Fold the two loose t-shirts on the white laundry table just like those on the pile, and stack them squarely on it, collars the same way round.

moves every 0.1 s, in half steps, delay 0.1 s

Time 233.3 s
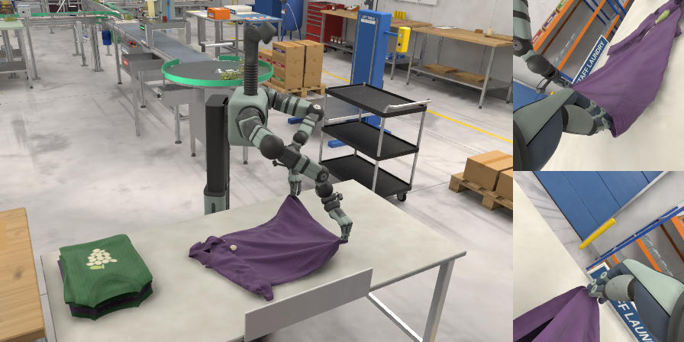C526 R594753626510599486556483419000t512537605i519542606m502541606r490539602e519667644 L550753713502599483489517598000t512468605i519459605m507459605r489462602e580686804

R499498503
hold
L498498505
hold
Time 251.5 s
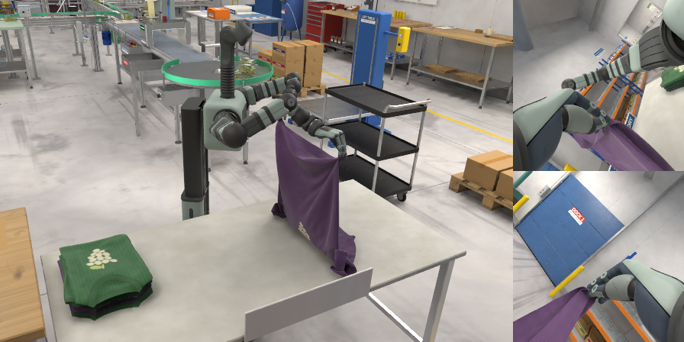C526 R582661621545583466560444442000t512538605i519542605m502540606r490539602e485651631 L530661715482581444526559577000t511463604i518464603m507456607r489462602e551653829

R527496522 L529498519 B486490501
R527496522 L529498519 B485490500
R527496520 L527500522 B485490500
R527498520 L527500522 B485490500
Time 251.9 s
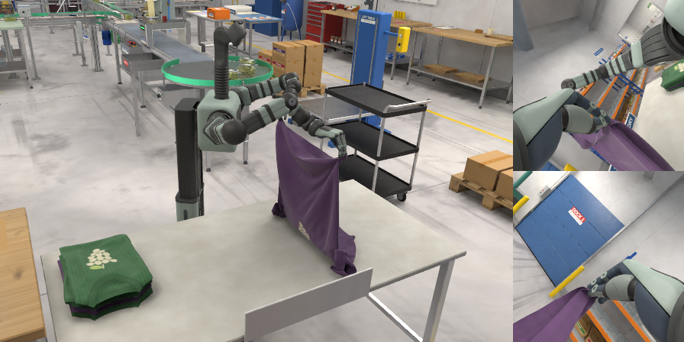C526 R582661621545583467560444442000t512538605i519542605m502540606r490539602e485647630 L531661715482581444526559577000t511463604i518464603m507456607r489462602e543654829

R529498519 L529498519 B486490501
R529498519 L530498518 B485489500
R531498520 L529498521 B485489500
R529496519 L529500519 B485490500
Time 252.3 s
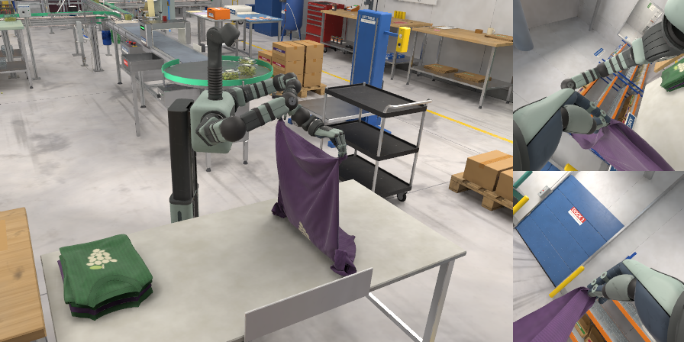C526 R582661621545583467560444442000t512538605i519542605m502540606r490539602e484644629 L531661715482581444525559577000t511463604i518464603m507456607r489462602e536654828

R527496520 L527498520 B486490500
R527496522 L527498522 B486490500
R527498522 L527498522 B486490500
R529498519 L529500519 B485490500
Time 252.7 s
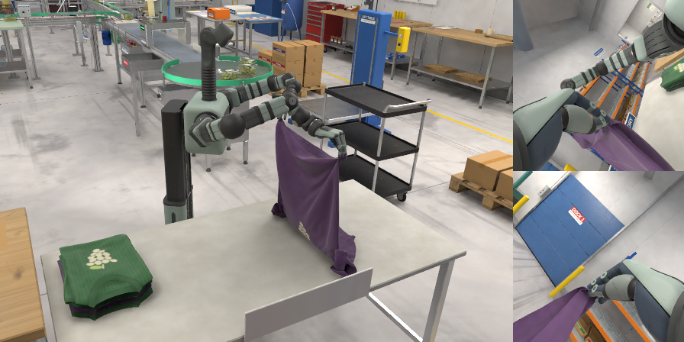C526 R582661621545583467560444442000t512538605i519542605m502540606r490539602e483641629 L531661715482581444525559577000t511463604i518464603m507456607r489462602e528654826

R526496518e533500520 L528498517e503508501 B486490500
R523496517 L524498519 B486490501
R525498516 L524498519 B487491500
R526498518 L526498518 B487491500
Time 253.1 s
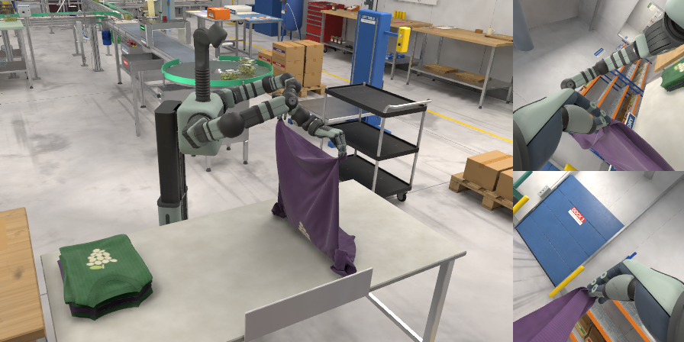C526 R582661621545583467560444442000t512538605i519542605m502540606r490539602e482641630 L530661715482581444526559577000t511463604i518464603m507456607r489462602e522655824

R524496519 L526498518 B487491500
R524498519 L524500519 B487491501
R522498518 L522498518 B488491500
R521498516 L521498516 B488491500
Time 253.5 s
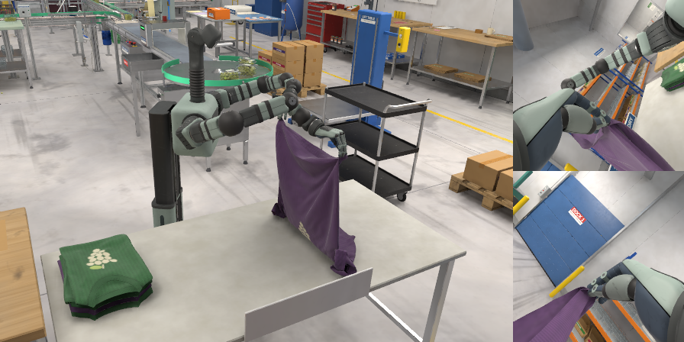C526 R582661621545583467560444442000t512538605i519542605m502540606r490539602e482639631 L531662715482581444525558577000t511463604i518464603m507456607r489462602e515655821

R521498516 L523498515 B488492500
R520498514 L522498513 B489493500
R519496516 L518498515 B490493500
R519496516 L518498515 B490493500
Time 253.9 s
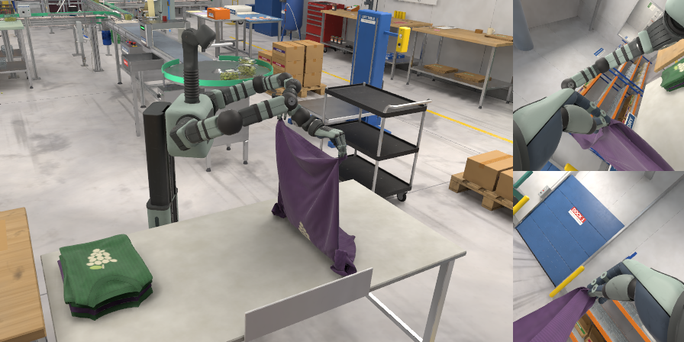C526 R582662621545583467560444442000t512538605i519542605m502540606r490539602e481639632 L531661715482581444525558577000t511463604i518464603m507456607r489462602e510654818

R518498513 L518500515 B490493500
R517498511 L516500513 B491493500
R515498511 L515498511 B491494500
R512498510 L514498510 B492494500
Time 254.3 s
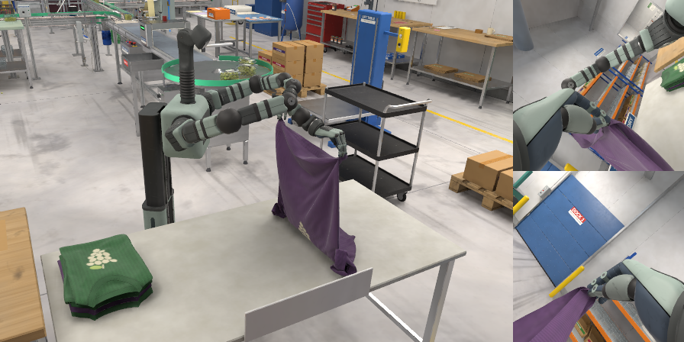C526 R582661621545583467560444442000t512538605i519542605m502540606r490539602e480639633 L531662715482581444525558577000t511463604i518464603m507456607r489462602e505653815

R512498510 L512498510 B492495500
R512498510 L512498510 B493495500
R511498511 L510498509 B493496500
R508496510 L508498510 B494496500
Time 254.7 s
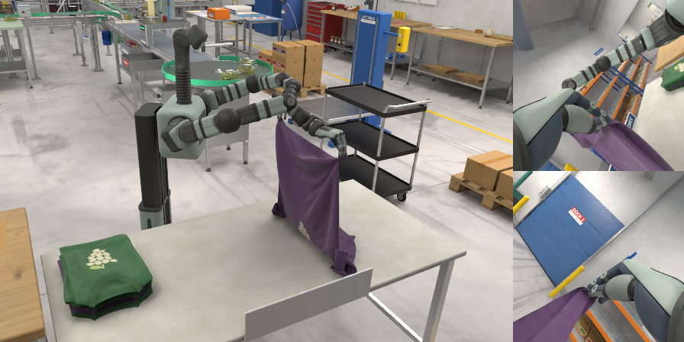C526 R582662621545583467560444442000t512538605i519542605m502540606r490539602e479639635 L531661715482581444525558577000t511463604i518464603m507456607r489462602e502653813

R507498508500502500500 L507500508 B495496500
R505498507 L507500506 B496497500
R506500504 L506500504 B496497500
R504500505 L504498505 B497498500
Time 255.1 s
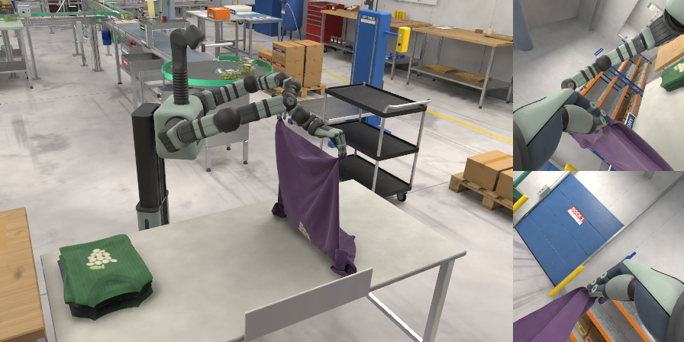C526 R582661621545583466559444442000t512538605i519542605m502540606r490539602e479639637 L530661715482581444526558577000t511463604i518464603m507456607r489462602e499652811

R502498506 L502498506 B497498501
R500496504
L500498504 B498499500
L499498503498500501500
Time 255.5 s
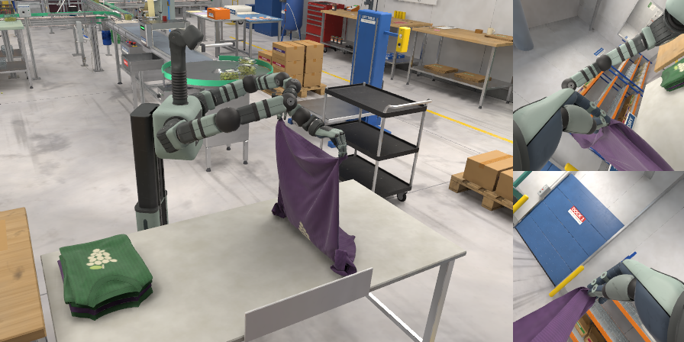C526 R582661622545583466560444442000t512538605i519542605m502540606r490539602e479639637 L530662715482581444525558577000t511463604i518464603m507456607r489462602e498652810

R498498501
hold
hold
hold
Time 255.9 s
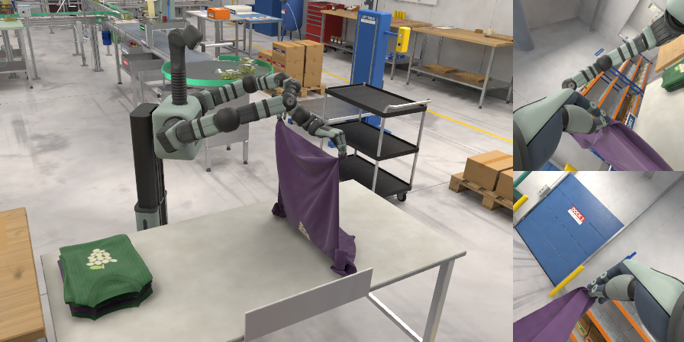C526 R582661621545583466559444442000t512538605i519542605m502540606r490539602e479639638 L530661715482581444525559577000t511463604i518464603m507456607r489462602e498652810

hold
hold
hold
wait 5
R486510497 L485510495
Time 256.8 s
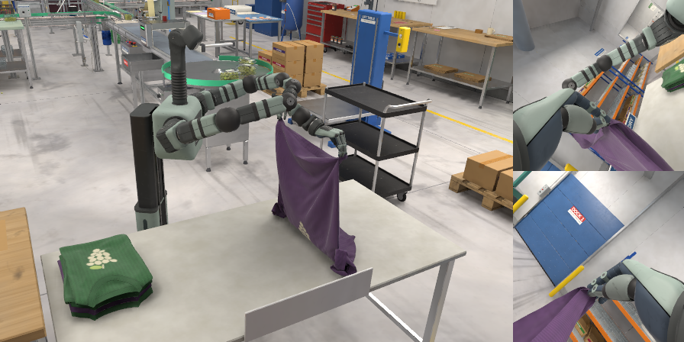C526 R582661622545583466559444442000t512538605i519542605m502540606r490539602e479639638 L530661715482581444525559577000t511463604i518464603m507456607r489462602e498652810

R474522488501500502500 L474522488502500499500
R461538481503502503500 L461538481
R452546475503502503500 L452546475504500499500
R446554471504502505500 L448554475
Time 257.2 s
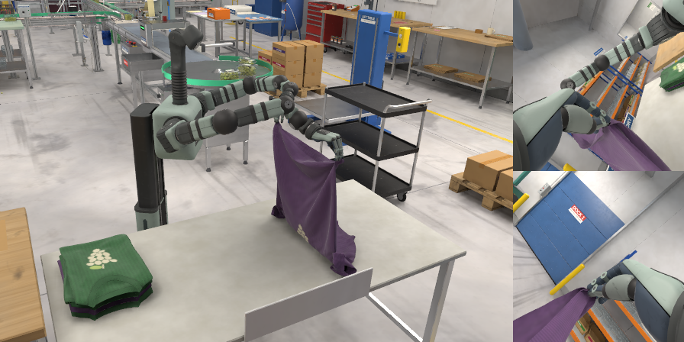C526 R578666620544584467560445441000t512538605i519542605m502540606r490539602e476640632 L526666713482581444525558577000t511463604i518464603m507456607r489462602e498654812

R446552471504502505500 L447554473504500499500
R447552473504504505500 L448554475504498499500
R448552475504504505500 L448552475504498499500
R450552476 L448552475504500499500
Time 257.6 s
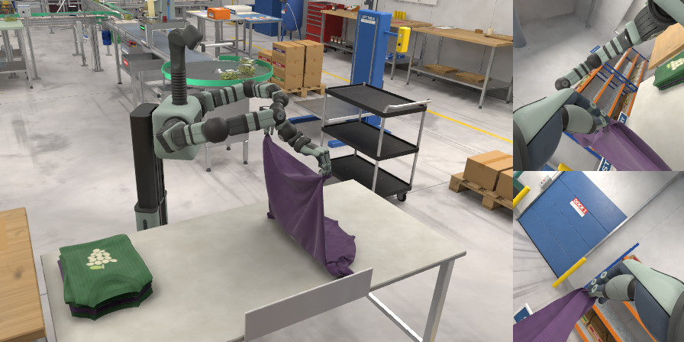C526 R567677613541586468560449439000t512538605i519542606m502540606r490539602e469644622 L516678707483583447525556579000t511463604i518464603m507456607r489462602e498659813

R448554475502502506500 L448554475504500499500e508528488
R449552472504502505500 L448552475504500499500
R450552474504502505500 L448554475504500499500
R448552475504502505500e467532470 L448554475504500499500
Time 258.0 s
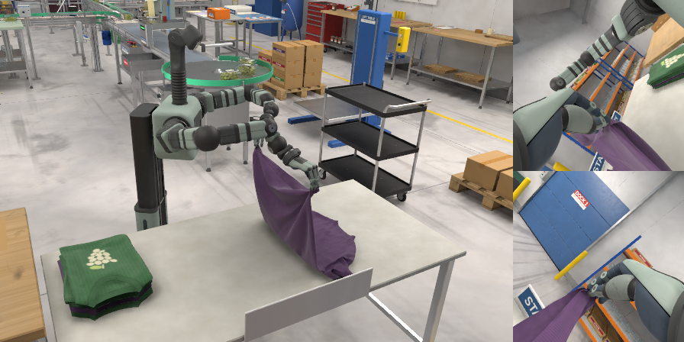C526 R557689607537588470561452437000t512538605i519542606m502540606r490539602e461649614 L505689701484585449525553581000t511463604i518464603m507456607r489462602e499664812

R448552475504504505500 L448554475504500499500
R450552474504504505500 L448552475504498499500
R450552476504502505500 L448552475506498498500
R448552477505502507500 L448554477506500498500
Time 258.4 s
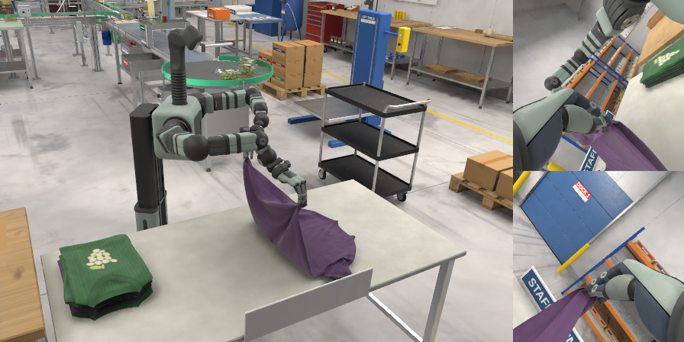C526 R546701601534590472561456434000t512538605i519542606m502540606r490539602e453655608 L495701696485586452525551583000t511463604i518464603m507456607r489462602e501669808

R448552475505504507500 L448552477504500499500
R450552476504504505500 L448554477504500499500e511532466
R450552476504502505500 L450552476506500498500e511534460
R450552476505502507500 L450554476506498498500e509536460
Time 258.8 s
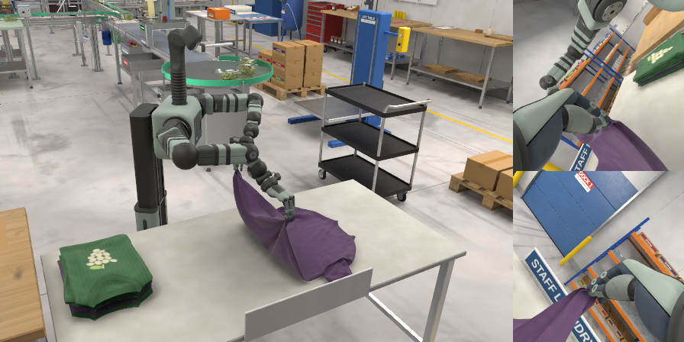C526 R536712596529592474561461431000t512538605i519542606m502540606r490539602e444661604 L484712690486588455525547584000t511463604i518464603m507456607r489462602e504674802

R450552474505504507500 L448552475506498498500e507536457
R450552476504504505500 L448554475
R450552476504502505500 L450554476504500499500
R450552476 L450554476
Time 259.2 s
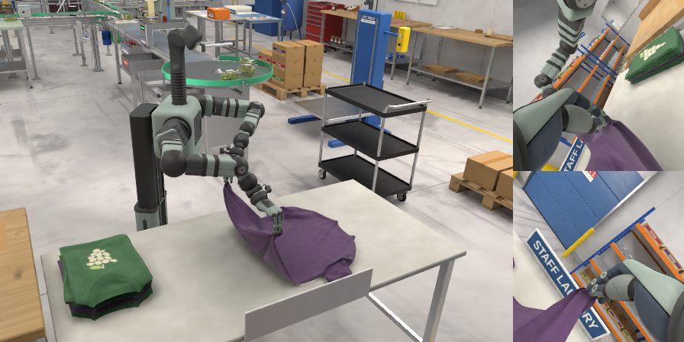C526 R526724590525594477561466428000t512538605i519542606m502540606r490539602e435666601 L474724684488590458525544586000t511463604i518464603m507456607r489462602e505682793

R448554477503500503500 L448554477504500499500
R448554477503502503500 L448554477504500499500
R450554476504502505500 L448554477504500499500
R450554476502502506500 L450554476504500499500e484548452
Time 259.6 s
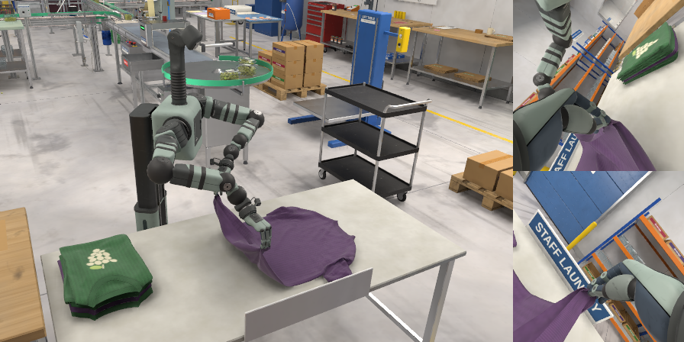C526 R515736584522595479561470427000t512538605i519542606m502540606r490539602e424672599 L464736679488591461525541588000t511463604i518464603m507456607r489462602e505690783

R452552475501502504500 L450554476503500497500e481550454
R450552476503502503500 L450554476503500497500e479548455
R450552476504502505500 L450554474504500499500e476544453
R450552474504502505500 L450554474504500499500e474542452
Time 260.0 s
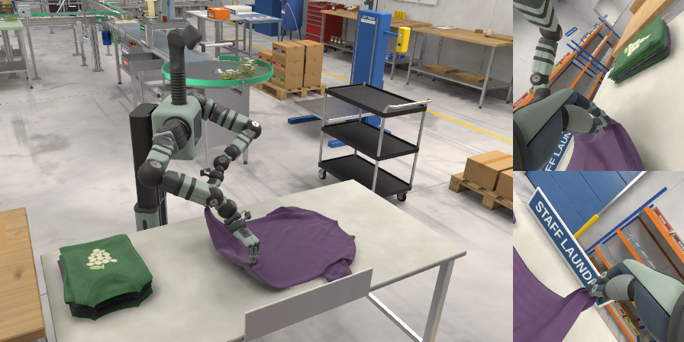C526 R505748579518596480561473426000t512538605i519542606m502540606r490539602e416675600 L454748673490592463526538589000t511463604i518464603m507456607r489462602e501700773

R450554474505502507500 L450552474506500498500e470540454
R450554474505502507500 L448554477506500498500
R450550476504502505500 L448552475504500499500
R448552477503504503500 L448554475504500499500
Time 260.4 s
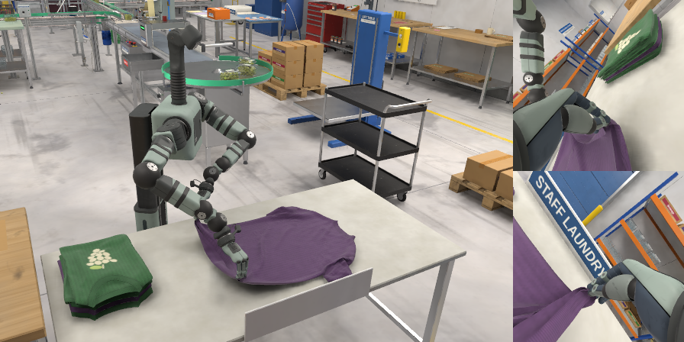C526 R495759573513598484561479424000t512538605i519543606m502540606r490539602e413676600 L443759667491594467526534590000t511463604i518464603m507456607r489462602e494709764

R450552474503504503500 L450552474506500498500
R450552474505502502500 L448552475506500498500e456534457
R450548474505502502500 L450550476506500498500e453532460
R458538479503504503500 L458540479506500498500e459524466
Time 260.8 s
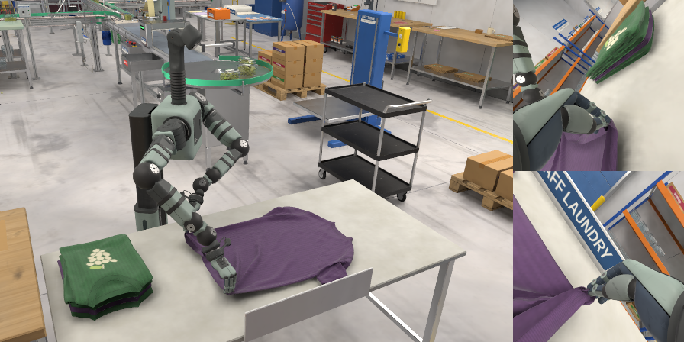C526 R484771567511598486560483422000t512538605i519543606m502540606r490539602e413677600 L433771661492595471526531591000t511463604i518464603m507456607r489462602e486716754

R469526486503504503500 L469528486
R483514496 L483514494502500499500
R494502500501500502500
hold
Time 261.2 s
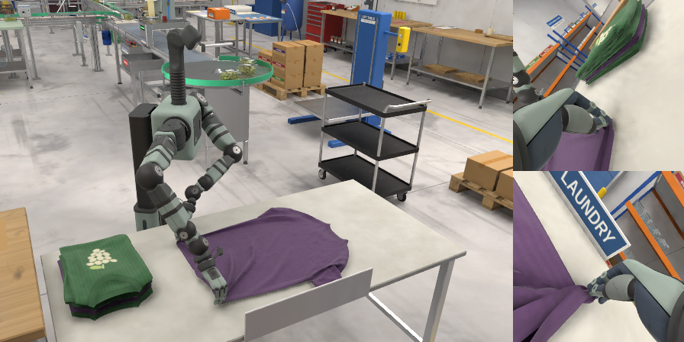C526 R478778563509599489559486421000t512538605i519543606m502540606r490539602e416677600 L426778658492596473527528592000t511463604i518464603m507456607r489462602e479720749

hold
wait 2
R498498501 L501500502
hold
R498498501
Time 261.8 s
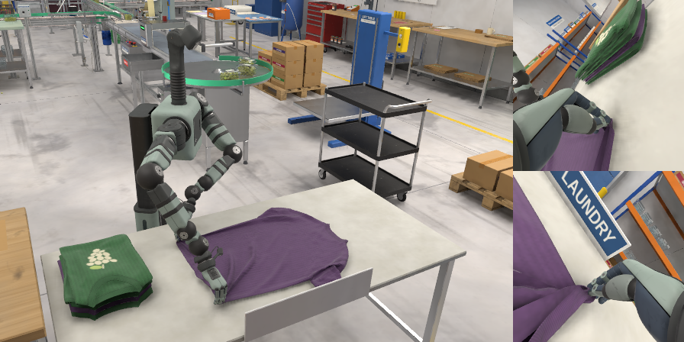C526 R478778563508599489559486421000t512538605i519543606m502540606r490539602e416677600 L426778658492596474527528592000t511463604i518464603m507456607r489462602e479720749

hold
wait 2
R496498500t504529485i497483491m502493495r499502500 L498500501t505475487i498510495m497511494r500497500
R495500498t502511495i499497498m501505499r499509501 L496502501t503494496i500496500m497499497r499488501
R495502498t500487500i499515500m501520500r498523501 L496504501t502515501i501479503m497486499r498479501
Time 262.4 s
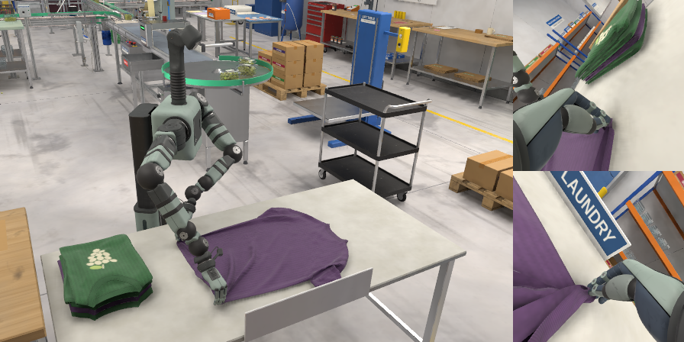C526 R477778563508599489559486421000t512539605i519544606m501541606r489539602e416677600 L426778658493596474527527592000t511463604i518464603m506455607r489461602e479720749

R495502498t501475500i499520500m501520500r500525500 L496502501t503521502i501473503m498481499r500473501
R494500496t501472499i499519499m502517499r500518499 L496502501t503527501i501475501m499482499r500482499
R494500496t500480499i499513499m502511499r502509499 L494502502t501516500i499486499r502491499
R494500496t500492500i500505500m501506500 Lt500507499i499494499m500496500
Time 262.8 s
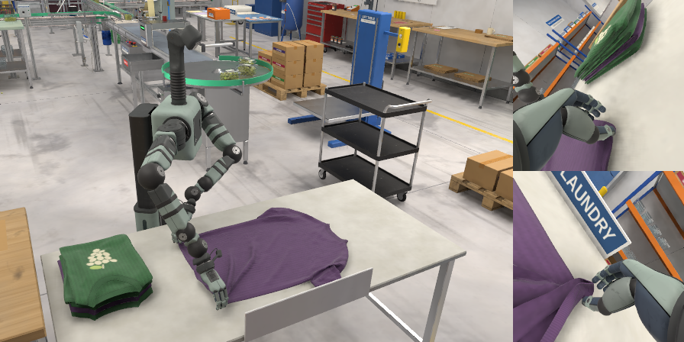C526 R477779562508599489559486421033t513517604i518563606m503561605r488564602e417677600 L426779657493596474527527592034t513484605i519438606m504436605r489435603e479720749

R495498498i500501500 L496500501m500499500
R493498498 L496500501
R493498498 Li500499500
R495498498 L497500503
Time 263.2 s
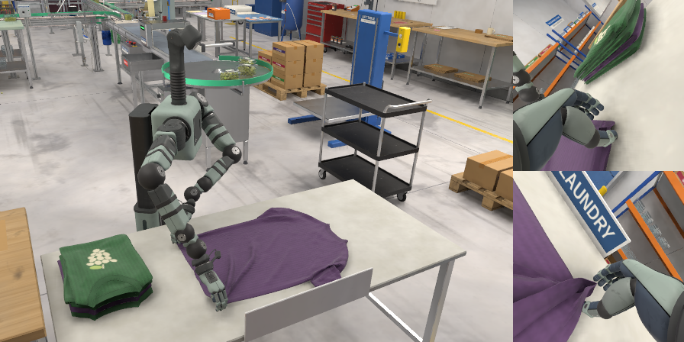C526 R476779561508599489559486421041t513512605i518566605m503566605r490566602e417677600 L425779657492596474527527592040t513487604i518435606m504434605r490435603e479721748

hold
hold
hold
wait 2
R494484500 L501480502t500497500i500503500m500503500r500502500
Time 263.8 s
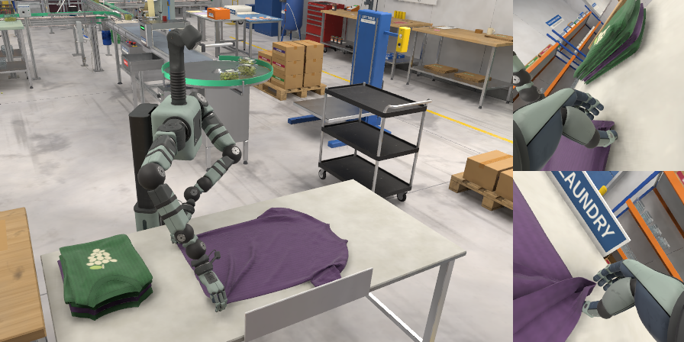C526 R475779560508599489559486421041t513513605i518565605m503566605r490566602e417677600 L425779658492596474527527592041t513487604i518434606m504434605r490435603e478721749

R491470499502502499500 L507460502500498500500t500493500i500504500m500502500
R489462500503504501500 L518444504500492500500t500499500i500502500m500501500e521484505
R494460500503504503500e462498506 L532440505502488499500t500497500i500503500m500501500e524484512
R497468503 L555450509502484499500t499501500i500500499e529480519
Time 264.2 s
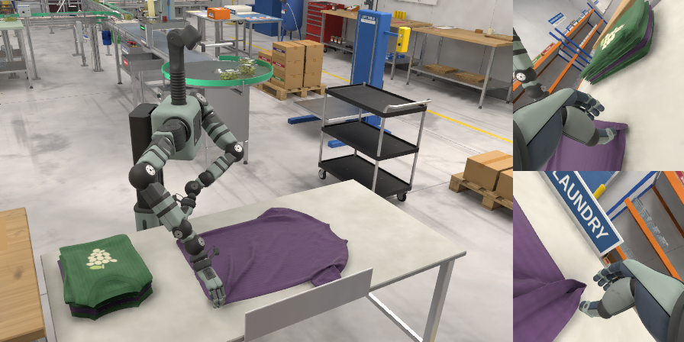C526 R474774559507599490558488419041t513513605i518565605m503566605r490566602e409677601 L428771658493596474523527593035t513484604i518437606m504436605r490436603e481718749

R500478504503502501500 L574462511502482499500i500500499e531478527
R500486504503504501500 L586474513502482499500i500499500e533480532
R500486504 L585478515502486499500e532478533
R498488505501502502500 L584478518500488500500e530476536
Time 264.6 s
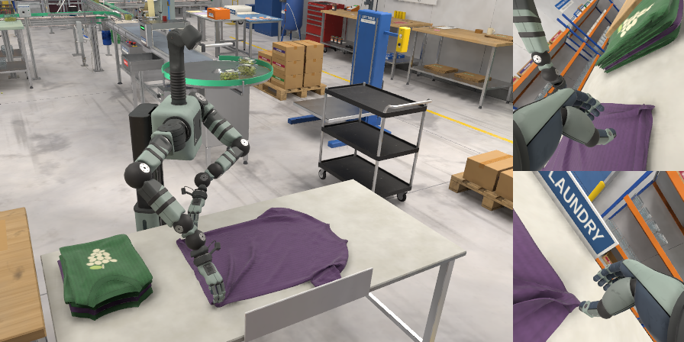C526 R474770560506599492556490418041t513513605i518565605m503566605r490566602e405677602 L444763660497597474512526596035t512484604i518437605m504437605r490436603e488714755

R498488505501502502500 L582478520500488500500e529476536
R500490504503502501500 L583478522502488499500e529476536
R500490504 L584478524502488499500e526474535
R500490504501502502500 L583476527502488499500e525472538
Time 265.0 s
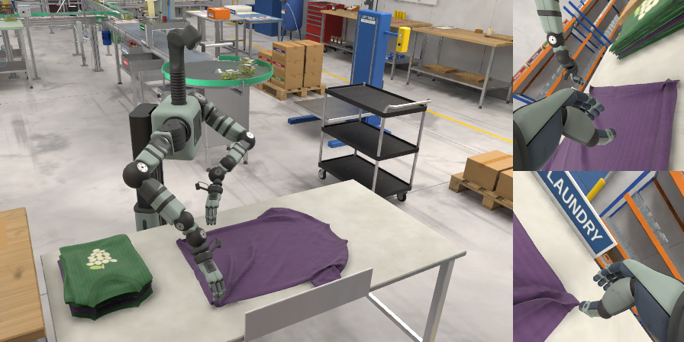C526 R474768560505600493555491417041t513513605i518565605m503566605r490566602e404677602 L462759664499597475503525597035t512484604i518437605m504437605r490436603e494709763

R498492505501502502500 L580476530500488500500e523470538
R500492504 L577474533500488500500e519472540
R500494504502502499500 L575474536502486499500e517474540
R500494504503502501500 L568472539502480499500e514476537
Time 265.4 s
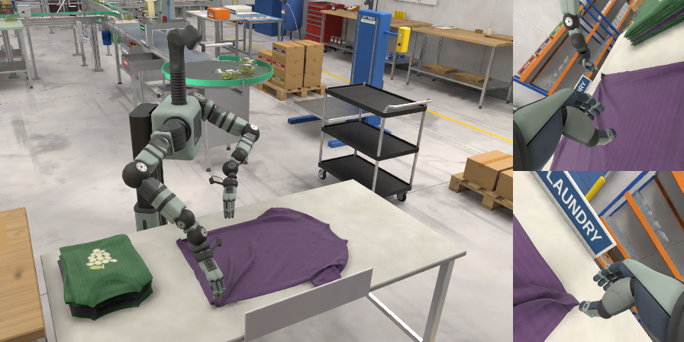C526 R474767561504600494554492417041t513513605i518565605m503566605r490566602e403677602 L479754670501597475495525597035t512484604i518437605m504437605r490436603e499703772

R500496504503502501500 L562472541503472501500e511478536
R500496504 L561470543503470501500e508482538
R500496504500502500500 L563468547502468499500e508478538
R500496504501504502500 L561466550502468499500e508476538
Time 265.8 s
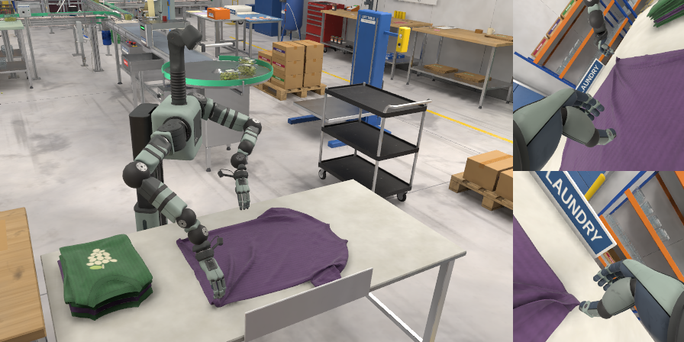C526 R474766562503600495553494416041t513513605i518565605m503566605r490566602e404677602 L494748678505597478476523594035t512484604i518437605m504437605r490436603e502698781

R500494504 L560464552501470502500
R500496504503502501500 L563462553501470502500
R500496504 L561462554503470501500
R499496503503502501500 L557462555503472501500
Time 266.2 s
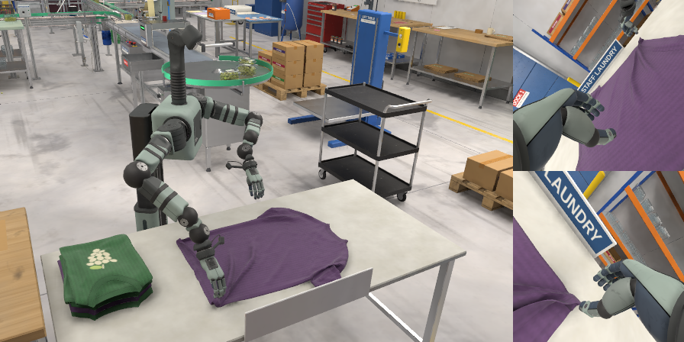C526 R475766562502600496552496414041t513513605i518565605m503566605r490566602e404677602 L507740689509598480455522587035t512484604i518437605m504437605r490436603e503693789

R499496503 L556462558502472499500e501470532
R500496504 L557462560502472499500e499472532
R500496506500502500500 L557462560503474501500e499472530
R500498504503502501500 L557460560503476501500
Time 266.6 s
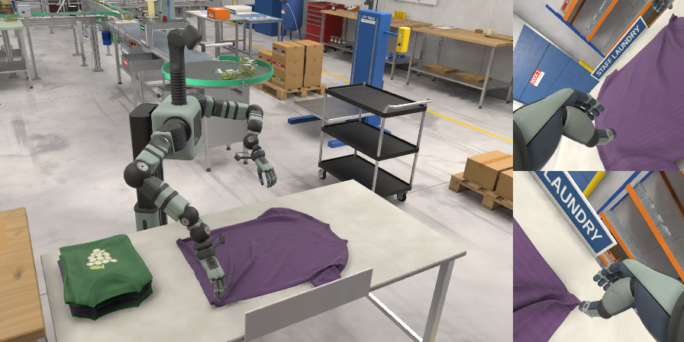C526 R475765563502600497551497414041t513513605i518565605m503566605r490566602e405677602 L520733701512598484438520576035t512484604i518437605m504437605r490436603e504686797

R501498504503502501500 L555462561503474501500
L553460561502474499500
R500496504500502500500 L553460561502476499500
L551460562501476502500
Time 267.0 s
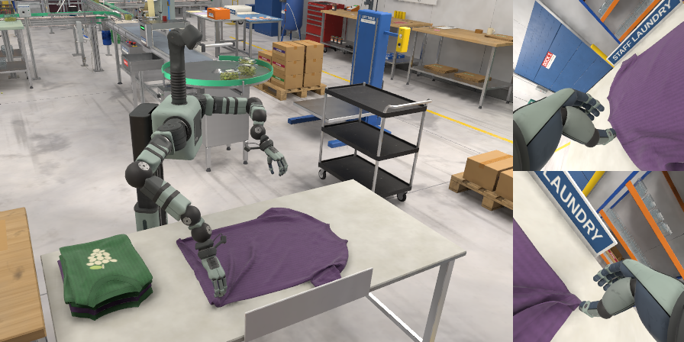C526 R475765563501600499550498413041t513513605i518565605m503566605r490566602e406676602 L532725714514598487425519564035t512484604i518437605m504437605r490436603e503678803

R500496504501502502500 L551460562501476502500e494474524
R501498502503502501500 L552460564502478499500e491480522
R501498502 L549464563502478499500e493478522
R500498504 L541470551503482501500e496478512
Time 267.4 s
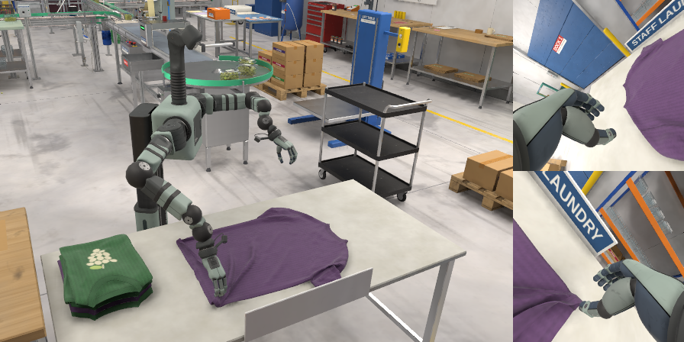C526 R476765563500600500548500413041t513513605i518565605m503566605r490566602e406677601 L543716727516598491416518551035t512484604i518437605m504437605r490436603e501673809

L527476537501488502500e495486508
L512486521500494500500
L504494509
hold
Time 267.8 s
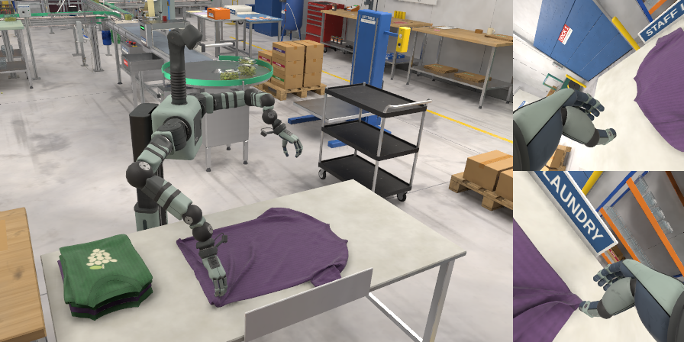C526 R476765564500600500548500413041t513513605i518565605m503566605r490566602e406676601 L548712733515599492412517544035t512484604i518437605m504437605r490436603e500669812

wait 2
R501498502
R501496504 B500500499
R504496505 B501500497
R504498505 B501501496
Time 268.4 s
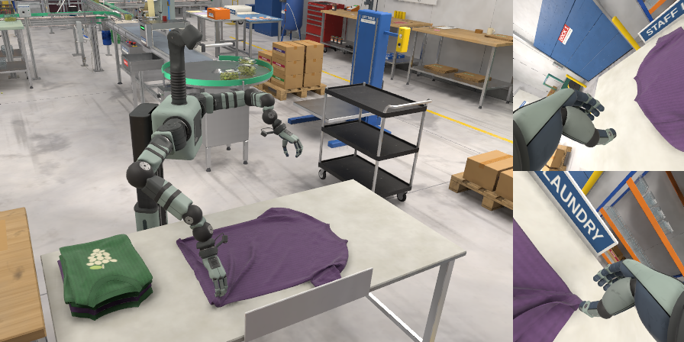C526 R476765564500600500548500413041t513513605i518565605m503566605r490566602e407676601 L548713733515598492412517544035t512484604i518437605m504437605r490436603e500669812

R506498504500498500500 B501501495
R508498505 B501501495
R509498507500498500500 B502500494
R509498507500496500500 B502501493
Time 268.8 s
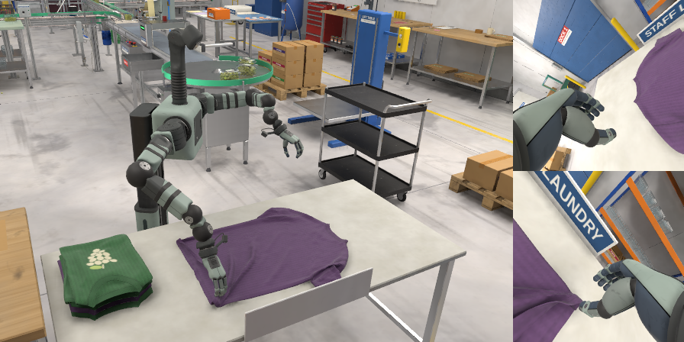C526 R476765564500600500548500412041t513513605i518565605m503566605r490566602e407676601 L549713732515598492412517545035t512484604i518437605m504437605r490436603e502669811

R512498508 B502501491
R514498510500496500500 B502501490
R516496509500496500500 B503501490
R518498508500496500500 B503502489
